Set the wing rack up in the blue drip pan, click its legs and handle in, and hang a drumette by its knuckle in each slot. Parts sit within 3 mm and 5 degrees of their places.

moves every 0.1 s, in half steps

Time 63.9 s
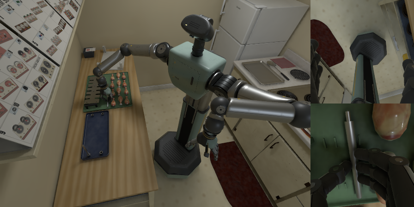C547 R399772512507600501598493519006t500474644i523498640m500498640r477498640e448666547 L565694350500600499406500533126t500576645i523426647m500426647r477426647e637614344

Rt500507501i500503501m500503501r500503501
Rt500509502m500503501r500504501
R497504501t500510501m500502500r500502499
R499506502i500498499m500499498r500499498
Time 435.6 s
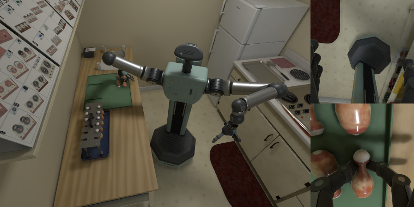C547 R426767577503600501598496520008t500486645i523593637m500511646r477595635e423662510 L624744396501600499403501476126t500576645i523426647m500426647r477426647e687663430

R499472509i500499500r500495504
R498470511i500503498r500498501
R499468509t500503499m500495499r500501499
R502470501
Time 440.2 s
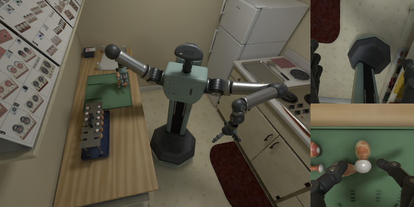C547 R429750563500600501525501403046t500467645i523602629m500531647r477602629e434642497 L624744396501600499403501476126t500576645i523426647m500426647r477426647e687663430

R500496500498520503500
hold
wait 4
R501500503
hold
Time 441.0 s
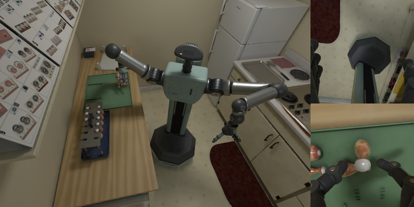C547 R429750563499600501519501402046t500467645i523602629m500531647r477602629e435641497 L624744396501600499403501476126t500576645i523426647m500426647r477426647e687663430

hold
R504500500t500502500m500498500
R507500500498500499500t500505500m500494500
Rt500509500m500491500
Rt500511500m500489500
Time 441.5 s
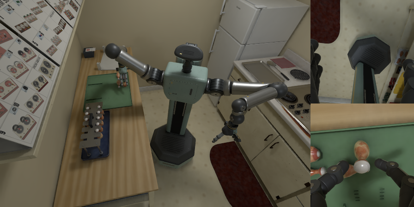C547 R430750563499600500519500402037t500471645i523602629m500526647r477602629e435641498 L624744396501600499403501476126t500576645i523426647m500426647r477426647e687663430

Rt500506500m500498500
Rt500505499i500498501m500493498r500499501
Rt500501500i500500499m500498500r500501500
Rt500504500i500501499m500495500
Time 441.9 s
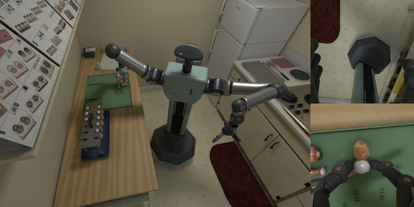C547 R430750563499600500519500402023t500478645i523601630m500519646r477602629e435641498 L624744396501600499403501476126t500576645i523426647m500426647r477426647e687663430

Rt500503500i500501499m500498500r500499500
Rt500507498i500499501m500492497r500497502
Rt500509497i500495504m500487495r500495504
Ri500494505r500494505
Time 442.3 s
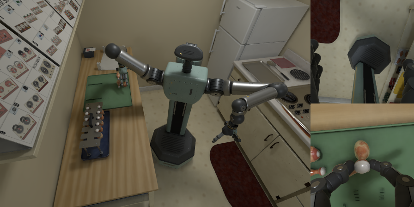C547 R430751563499600500519500402019t500480645i523601630m500517646r477597634e435641498 L624744396501600499403501476126t500576645i523426647m500426647r477426647e687663430

Rt500508497i500494505r500495504
Ri500494505r500496503
R501496503i500493505r500497502
R501482503i500493504r500497502
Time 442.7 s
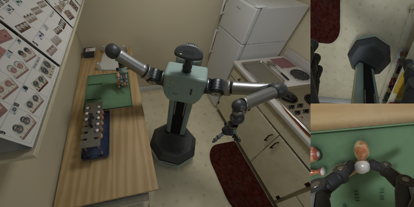C547 R430750563500600500519500402018t500481644i523593636m500517646r477591639e435641497 L624744396501600499403501476126t500576645i523426647m500426647r477426647e687663430

R501466498i500493504
R501448487i500493504r500498501
R503438467
R503454435i500495503r500498501
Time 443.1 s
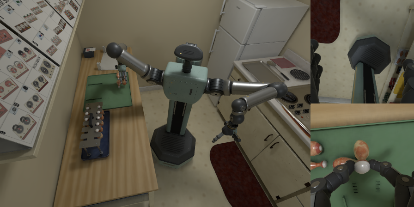C547 R430740559499600501519501402018t500481644i523585641m500517646r477588641e440636491 L624744396501600499403501476126t500576645i523426647m500426647r477426647e687663430

R501482406i500495503r500497502
R501494394501500498500i500495503r500496502e548490405
R501496394i500495503
R502496395498502499500
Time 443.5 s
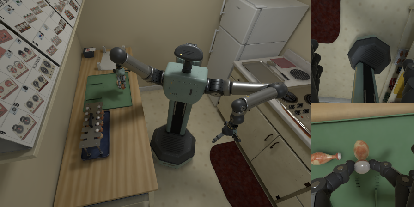C547 R429738537499600501519501402018t500481644i523580644m500517646r477584643e449634470 L624744396501600499403501476126t500576645i523426647m500426647r477426647e687663430

R503496398r500498501
R502494400r500497501
R500494396
R500496396
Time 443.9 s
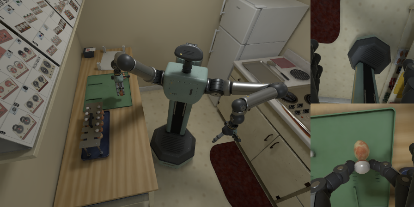C547 R429737514499600501519501402018t500481644i523578645m500517646r477580644e463634453 L624744396501600499403501476126t500576645i523426647m500426647r477426647e687663430

R500496399r500497501
R500494399498502499500e575506453
R499494398e574506459
R499496398e568508465
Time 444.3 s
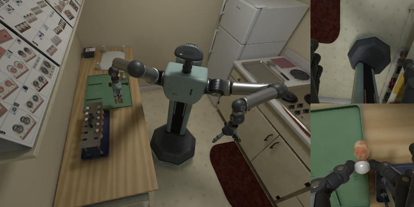C547 R429736490500600500518501402018t500481644i523578645m500517646r477578645e479636441 L624744396501600499403501476126t500576645i523426647m500426647r477426647e687663430

R499496398500500500500e564508472
R499496398
R498496395498500499500
R499494398
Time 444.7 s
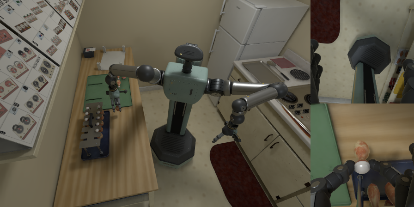C547 R428735467500600501518501402018t500481644i523578645m500517646r477578645e492639435 L624744396501600499403501476126t500576645i523426647m500426647r477426647e687663430

R497494397
R496496399
R497496397
R498496400498502499500e513502498
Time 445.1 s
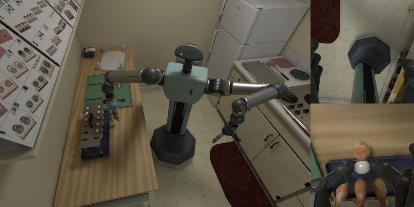C547 R428734443500600500518500402018t500481644i523578645m500517646r477578645e499641433 L624744396501600499403501476126t500576645i523426647m500426647r477426647e687663430

R497496404e505500499
R497496429e501502498
R498496455e499502497
R499498481e498502499
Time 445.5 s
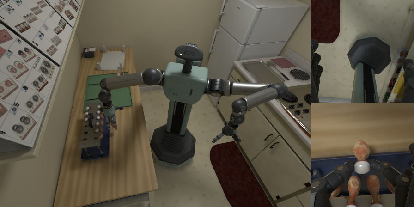C547 R428734427500600500517500401018t500481644i523578645m500517646r477578645e499641433 L624744396501600499403501476126t500576645i523426647m500426647r477426647e687663431

Re498500499
R498498503
hold
B501500500
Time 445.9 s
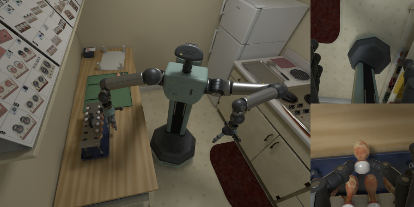C547 R428733426500600500517500401018t500481644i523578645m500517646r477578645e499641433 L624744396501600499403500476126t500576645i523426647m500426647r477426647e687663431

B508504500
B520510500
B533516500
R503502490502500501500 B542520501
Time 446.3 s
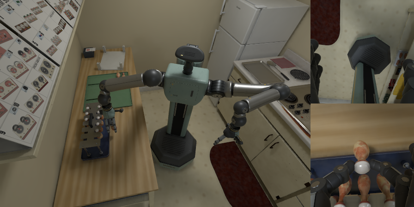C547 R429733419500600499517499401018t500481644i523578645m500517646r477578645e501641424 L625743389501600499403501476126t500576645i523426647m500426647r477426647e688663422

B546522501
R502498501 B543521501
B534517500
B521510500
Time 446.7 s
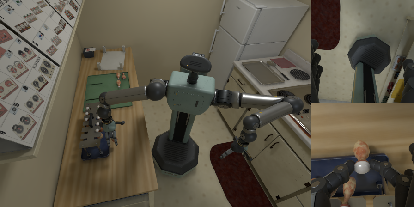C547 R434734396500600501517501401018t500481644i523578645m500517646r477578645e505641404 L630744366501600500403501476126t500576645i523426647m500426647r477426647e693663403

hold
hold
hold
hold
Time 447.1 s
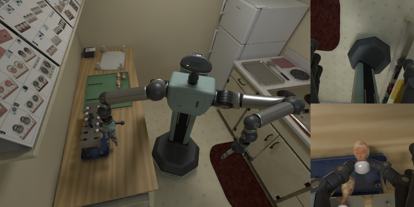C547 R433733397500600499517499401018t500481644i523578645m500517646r477578645e505641403 L630743367501600499403500476126t500576645i523426647m500426647r477426647e693663401

hold
hold
hold
hold
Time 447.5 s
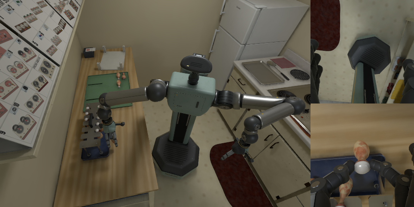C547 R434734395500600500517500401018t500481644i523578645m500517646r477578645e505641402 L630744366501600500403501476126t500576645i523426647m500426647r477426647e693663401

hold
hold
R485498498
R465496496497500501500
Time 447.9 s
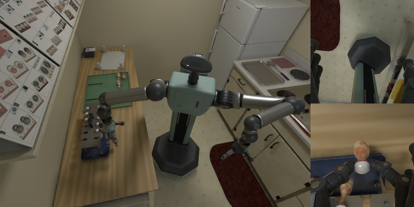C547 R433733395500600500517500401018t500481644i523578645m500517646r477578645e504641402 L630744366501600499403500476126t500576645i523426647m500426647r477426647e693663401

R447494495496500502500
R437494494495498504500
R431494492495498504500
R433494492495500504500
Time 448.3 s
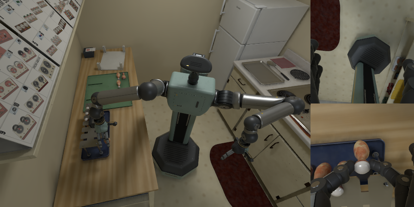C547 R420732394498600497518497402018t500481644i523578645m500517646r477578645e494642404 L630744366501600499403500476126t500576645i523426647m500426647r477426647e693663401

R444494493496500502500
R457496494
R468502495
R478504499
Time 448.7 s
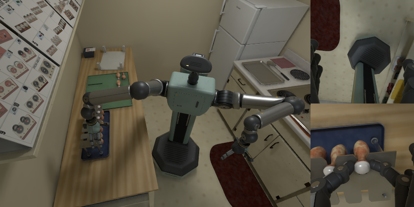C547 R410732392497600496518496402018t500481644i523578645m500517646r477578645e484643406 L630744366501600499403500476126t500576645i523426647m500426647r477426647e693663401

R488502500
hold
hold
hold
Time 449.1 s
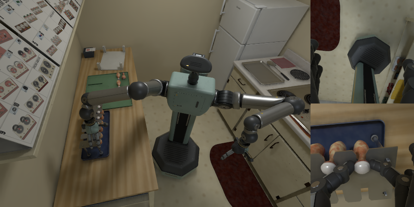C547 R408732392497600496518496402018t500481644i523578645m500517646r477578645e483643406 L630744366501600499403501476126t500576645i523426647m500426647r477426647e693663401

hold
hold
R499498502
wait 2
Rt500506498m500491497
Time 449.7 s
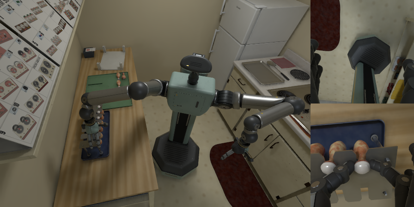C547 R408732391497600496518496402018t500481644i523578645m500517646r477578645e483643406 L630744366501600499403501476126t500576645i523426647m500426647r477426647e693663401

Rt500502499m500497499
Rt500499500m500501500
hold
Rt500499500
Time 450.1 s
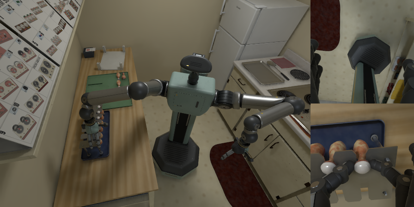C547 R408732391497600496518496402021t500480644i523578645m500518646r477578645e483643406 L630744366501600499403501476126t500576645i523426647m500426647r477426647e693663401

Rt500499500m500501500
Rt500497500m500503500
Rt500494500i500508496m500506500r500508496
Rt500494500i500514492r500514492
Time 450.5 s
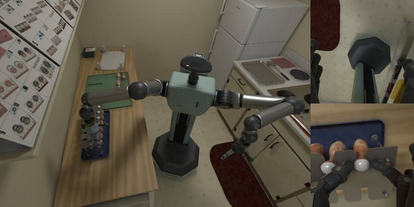C547 R408732391497600496518496402027t500477645i523579645m500521646r477579644e483643406 L630744366501600499403501476126t500576645i523426647m500426647r477426647e693663401

Rt500496500i500514492r500514492
R499496502i500513491r500513492
R499482502i500512491r500510493
R502470508500498500500i500510492r500509494
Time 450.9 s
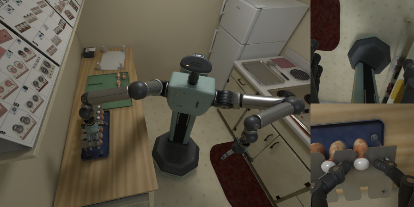C547 R408731391497600496518496402034t500473645i523596635m500525646r477596635e483642406 L630744366501600499403501476126t500576645i523426647m500426647r477426647e693663401

R508466539498484499500r500507495
R514472572498468499500e511474518
R517486595498458499500e511474520
R519498603501452498500r500501499e506488510
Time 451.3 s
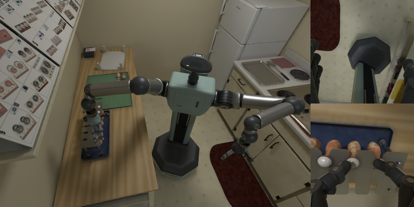C547 R410725405498600494537496407034t500473645i523602630m500525646r477601630e485637410 L630744366501600499403501476126t500576645i523426647m500426647r477426647e693663401

R520504606501450498500
R520506606500452500500e494494506
R521508609501452498500e490486517
R520504606501450498500
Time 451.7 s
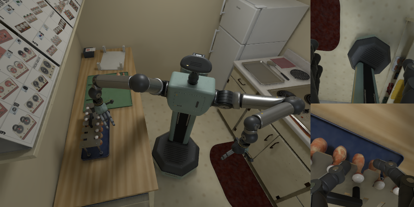C547 R415727428500600495568496427034t500473645i523602630m500525646r477601630e484635412 L630744366501600499403501476126t500576645i523426647m500426647r477426647e693663401

R521504609501450498500
R519504608500452500500
R518506605500450500500
R519506608500450500500
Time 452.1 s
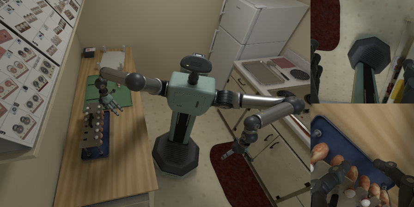C547 R420728451502600496590496457034t500473645i523602630m500525646r477601630e478636414 L630744366501600499403500476126t500576645i523426647m500426647r477426647e693663401

R521506609503450499500
R520506606503450499500
R520504606502452501500e449508528
R519504608500452500500e447506536
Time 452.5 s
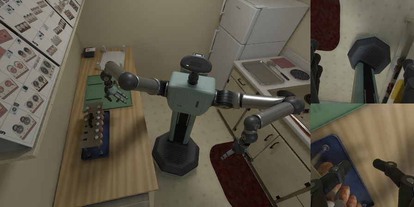C547 R424730474504600498600496492034t500473645i523602630m500525646r477601630e467638419 L630744366501600499403501476126t500576645i523426647m500426647r477426647e693663401

R519506608500450500500e444510542
R519510603502452501500
R516532588502460501500
R514558568502468501500
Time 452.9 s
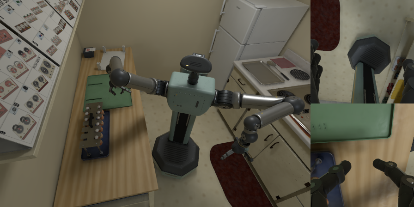C547 R428733496504600500596496526034t500473645i523602629m500525646r477601630e454641430 L630744366501600499403500476126t500576645i523426647m500426647r477426647e693663401

R508580539502482501500
R504588514
R503572502
R504548500500500500500
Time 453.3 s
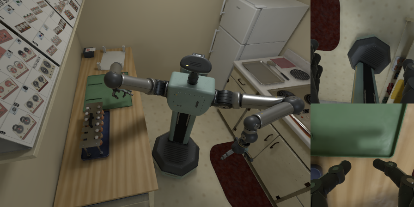C547 R429751501504600501594496534034t500473645i523602629m500525646r477601630e444650434 L630744366501600499403501476126t500576645i523426647m500426647r477426647e693663401

R502522501
hold
hold
hold
hold
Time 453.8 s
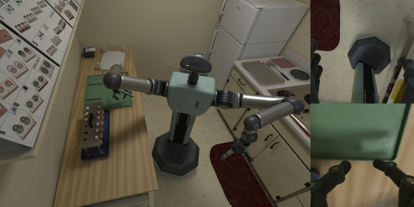C547 R429754501504600501594496534034t500473645i523602629m500525646r477601630e443651435 L630744366501600499403501476126t500576645i523426647m500426647r477426647e693663401

hold
B494497500
B485492500
B473487500
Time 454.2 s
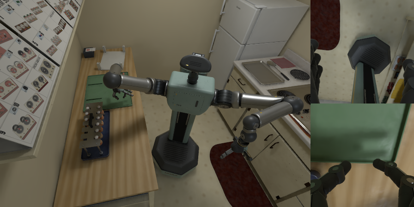C547 R429753504504600502594496534034t500473645i523602629m500525646r477601630e442651438 L629744369501600500403501476126t500576645i523426647m500426647r477426647e692663404

B463482500
B455478500
B449474500
B445472500
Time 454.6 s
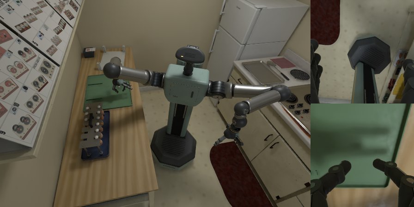C547 R424754528504600501594496534034t500473645i523602629m500525646r477601630e438651459 L624743393501600499403500476126t500576645i523426647m500426647r477426647e688664425

B443471501
B443471501
B444472500
B448474500
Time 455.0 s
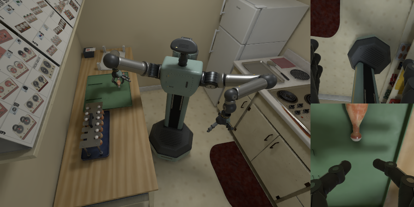C547 R418754554504600501594496534034t500473645i523602629m500525646r477601630e432651485 L618744420501600499403501476126t500576645i523426647m500426647r477426647e682663451

B455478500
B464482500
B473487500
B484492500
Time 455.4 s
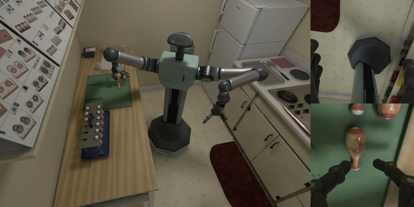C547 R414754570504600501594496534034t500473645i523602629m500525646r477601630e428651503 L615743436501600499403501476126t500576645i523426647m500426647r477426647e678663469

hold
hold
hold
hold
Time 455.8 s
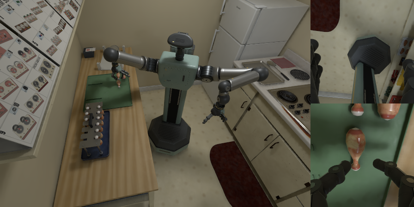C547 R414754570504600501594496534034t500473645i523602629m500525646r477601630e428651504 L615744435501600500403501476126t500576645i523426647m500426647r477426647e678663471

hold
R500510496500504500500
R499524478500510500500t500503500m500496500
R496544463502516501500t500504500
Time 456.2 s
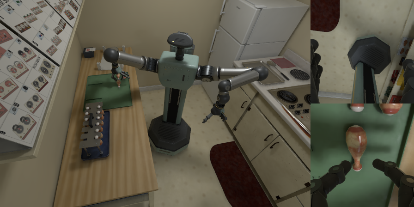C547 R414758567504600501596496529032t500474645i523602629m500523646r477601630e428652503 L615744436501600499403501476126t500576645i523426647m500426647r477426647e678663471

R496560459501520503500m500496500
R497562473t500501500r500501499
R501554491500504500500t500508498i500497502m500488496r500499500
R501536503t500502500i500501500m500499500r500501499
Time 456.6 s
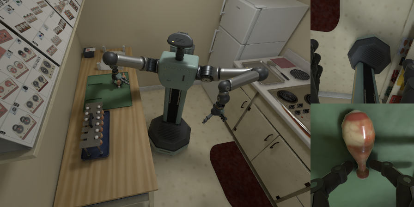C547 R413770562503600501597497522019t500479644i523601631m500516645r477599632e426657501 L615744436501600499403501476126t500576645i523426647m500426647r477426647e678663471

R501516503t500506499i500499501m500492498r500501499
R503506502t500498501i500502498m500505502
R503506502t500497502i500501499r500504496
hold
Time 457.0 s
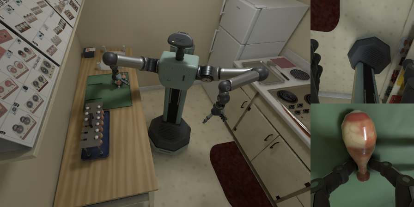C547 R413771562502600501597498522020t500480644i523602629m500518646r477599632e425658502 L615744436501600499403500476126t500576645i523426647m500426647r477426647e678663471

L499498502
Rt500496502r500502498
R502502501
R502498501t500496503
R501498503
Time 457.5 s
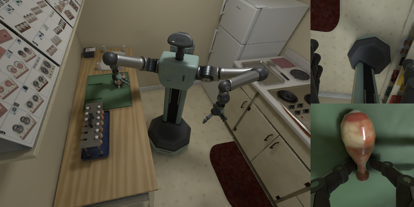C547 R413770562503600501598497522023t500479645i523602629m500520646r477598633e426658502 L615744436501600499403501476126t500576645i523426647m500426647r477426647e678663471

Rt500496502r500503498
R499500502500500500500
R499500502r500504496
Rt500502500m500499500r500503497
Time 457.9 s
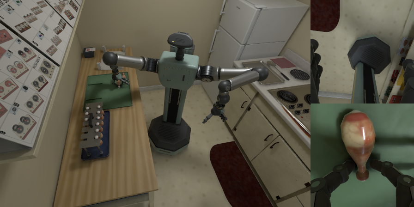C547 R413770562502600501598497522023t500479646i523602629m500520646r477601631e426657502 L615744436501600499403501476126t500576645i523426647m500426647r477426647e678663471

Rt500506499m500495500
Rt500507499
Rm500495500
Rt500506500m500495500
